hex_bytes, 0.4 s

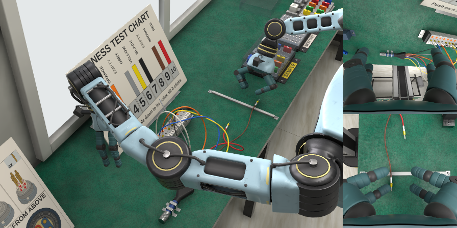R 272 1065 1183, -31 84 -45, -85 -3 52, 34, tips 19 -25 109, 19 25 109, -19 26 110, -19 -26 110. L -114 948 858, 34 94 -4, 33 -8 94, 112, tips 19 66 131, 19 -66 131, -19 -66 131, -19 66 131. Base. Camera 1121, 1 70 71, 100 -1 0

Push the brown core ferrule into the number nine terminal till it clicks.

73175F7A48566BB7B3B31800800800800800800800800800800800800800800800800800800000800800800800800800800800800800800800800800800
